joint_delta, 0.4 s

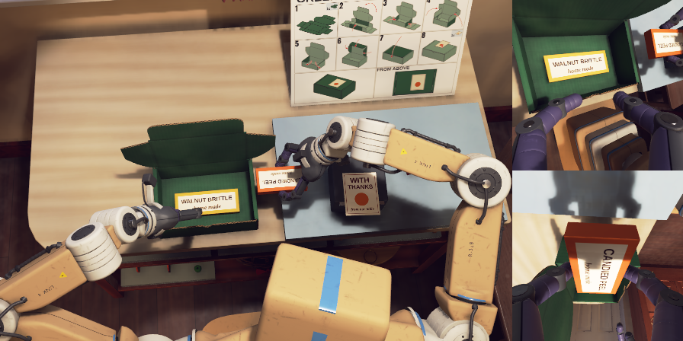R joints 129 16 -101 90 -54 34 1, 431 -9 124, 0 50 -86, -100 0 0, 50, tips 0 -33 146, 0 34 146. L joints 150 61 -100 134 -62 27 -96, 360 203 165, 33 -47 -82, -17 -88 43, 35, tips 0 26 146, 0 -25 146. Torso joints 274. Base. Camera -46 106 1389, 37 -4 -93, -10 -99 1

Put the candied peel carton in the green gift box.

R500499500499500500500485t500514497i500479495 L500501500500500500499499i500500500 B474580501
